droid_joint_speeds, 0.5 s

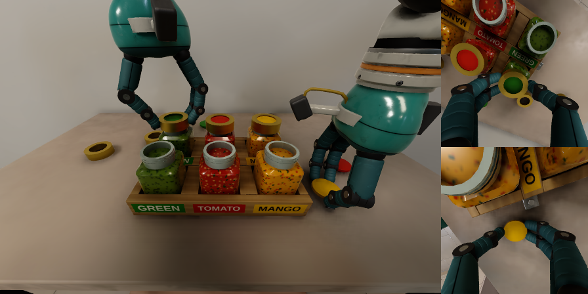R joints 99 61 -103 126 84 -63 101, 346 -164 16, 1 -1 -100, 96 -29 1, 33, tips 0 -25 145, 12 25 146, -12 25 146. L joints 93 48 -77 105 -87 83 -168, 427 81 95, 1 -2 -100, -44 90 -2, 40, tips 0 28 145, 12 -29 146, -12 -29 146. Torso joints 482. Base. Head 0 35. Camera 196 0 194, 82 0 -57, 0 -100 0

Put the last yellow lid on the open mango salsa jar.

[0.00, 0.00, 0.00, 0.00, 0.00, 0.00, 0.00, 0.86, 0.000, 0.000, 0.000, 0.000, 0.000, 0.000, 0.000, 0.000, 0.000, 0.00, 0.00, 0.00, 0.00, 0.00, 0.00, 0.01, 0.65, 0.000, 0.070, 0.027, 0.000, -0.063, 0.020, 0.000, -0.058, 0.018, 0.000, 0.000, 0.000, 0.000, 0.00, 0.00]
